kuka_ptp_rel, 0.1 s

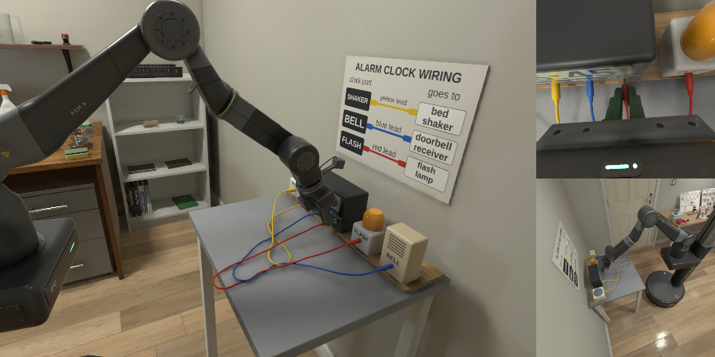R joints -7 65 61 4 26 -6, 795 30 51, 46 8 -89, 17 -98 0, 9. Torso joints 478. Base. Camera 427 -626 489, 26 88 -40, 96 -28 2

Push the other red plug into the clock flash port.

PTP_REL {A1 -0.08, A2 0.48, A3 -0.90, A4 -0.24, A5 0.17, A6 0.27}
GRIP(0.4)
